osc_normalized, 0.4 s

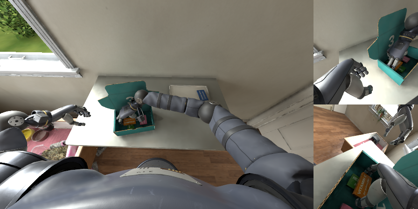R 382 200 882, 0 0 -100, -28 96 0, 79, tips 15 0 124, 24 94 125, 6 94 125, -10 41 59, -21 40 54. L 323 392 994, -2 -40 -92, -100 4 0, 34, tips 15 -22 124, 21 -71 126, 4 -71 125, -12 -72 122, -27 -74 109. Base. Head 5 56. Camera 121 6 1483, 55 5 -83, 8 -100 0

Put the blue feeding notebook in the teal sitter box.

[-0.002, -0.069, 0.280, 0.000, 0.000, 0.000, -0.65, 0.000, 0.000, 0.000, 0.000, 0.000, 0.000, 0.000, 0.000, 0.000, 0.001, 0.000, 0.017, -0.001, -0.001, 0.007, 0.000, 0.000, 0.000, 0.000, 0.000, 0.000, 0.30, 0.000, 0.000, 0.000, 0.000, 0.000, 0.000, 0.000, 0.000, 0.000, 0.000, 0.000, 0.000, 0.000, 0.000, 0.000, 0.000, 0.000, 0.000, 0.000, 0.000]
